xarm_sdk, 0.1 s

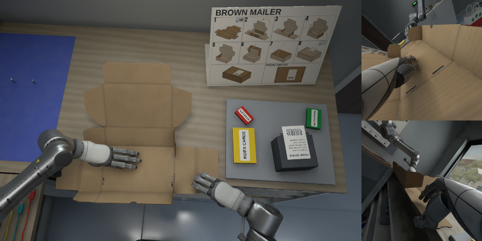R 491 -187 867, 30 53 -79, 39 69 61, 50, tips 13 18 134, 25 83 136, 6 84 135, -11 84 131. L 561 153 839, 1 -8 -100, 0 100 -8, 37, tips 31 -107 99, 29 -154 105, 5 -166 109, -19 -156 105. Base. Camera 378 -117 1882, 33 2 -94, 6 -100 0
right.set_servo_cartesian([491.4, -187.2, 867.3, 142.2, 0.2, 150.5])
right.set_gripper_position(407)
right.move_thumb(13.2, 17.7, 134.2)
right.move_index(24.5, 83.4, 135.8)
right.move_middle(6.3, 83.8, 135.0)
right.move_ring(-11.0, 84.3, 131.0)
left.set_servo_cartesian([560.6, 153.4, 839.3, -175.2, 0.6, -180.0])
left.set_gripper_position(307)
left.move_thumb(31.0, -106.6, 98.8)
left.move_index(29.4, -154.4, 104.5)
left.move_middle(4.9, -166.2, 109.5)
left.move_ring(-18.8, -156.3, 105.3)
base.move(0.0, 0.0, 0.0)

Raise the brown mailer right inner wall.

right.set_servo_cartesian([492.2, -187.7, 878.4, 142.2, 0.1, 151.5])
right.set_gripper_position(402)
right.move_thumb(13.1, 18.4, 134.2)
right.move_middle(7.1, 83.7, 135.5)
right.move_ring(-11.1, 83.8, 131.0)
left.set_servo_cartesian([558.3, 157.2, 831.2, -178.2, 0.1, -180.7])
left.set_gripper_position(186)
left.move_thumb(30.0, -103.6, 101.8)
left.move_index(29.3, -154.4, 104.5)
left.move_middle(9.8, -147.2, 126.4)
left.move_ring(-18.9, -156.3, 105.4)
base.move(0.1, 0.0, 0.0)
